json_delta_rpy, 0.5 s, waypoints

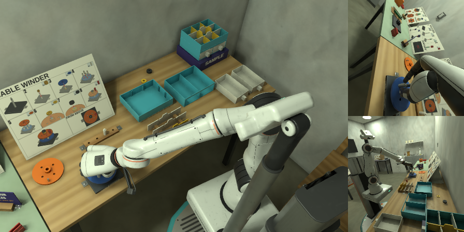R 354 493 847, 36 -8 -93, 37 93 6, 7, tips 22 46 176, 22 87 179, 9 60 101, -14 57 91, -30 55 81. Base. Camera -264 582 1913, 54 -35 -77, -47 -88 7

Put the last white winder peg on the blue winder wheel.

{"arm": {"position": {"x": 8.3, "y": -4.5, "z": 57.1}, "rotation": {"roll": -0.1, "pitch": 0.0, "yaw": 1.0}, "grip": 0.06, "thumb": {"thumb_x": -0.2, "thumb_y": 0.1, "thumb_z": 0.0}, "index": {"index_x": 1.0, "index_y": 0.0, "index_z": -1.0}, "middle": {"middle_x": -0.8, "middle_y": 1.1, "middle_z": 3.8}, "ring": {"ring_x": -0.1, "ring_y": 0.1, "ring_z": 1.9}, "little": {"little_x": 0.1, "little_y": 0.1, "little_z": 3.0}}, "base": {"forward": -0.2, "left": 0.0, "turn_left": 0.0}}
